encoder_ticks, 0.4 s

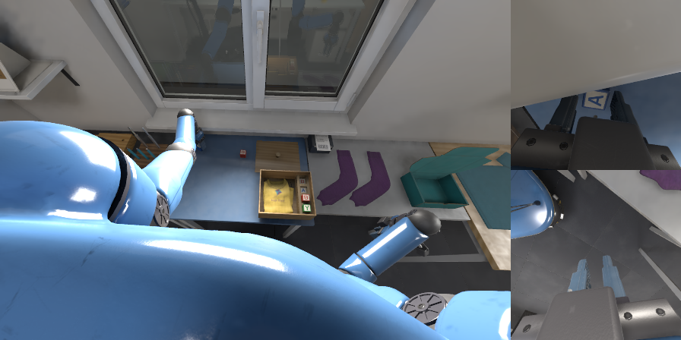R joints 36 0 110 0 -110 -97, 362 -423 93, 0 0 -100, 87 -50 0, 22. L joints 33 43 35 0 -78 -42, 560 533 34, 0 0 -100, -15 -99 0, 48. Torso joints 699. Base. Camera 92 22 846, 45 16 -88, 33 -94 0
2461,2053,3299,2047,791,949,22,2429,2534,2445,2048,1164,1570,48,699,0,0,2048

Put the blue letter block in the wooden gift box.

2461,2053,3299,2047,791,949,22,2429,2537,2436,2048,1171,1570,40,699,0,0,2048
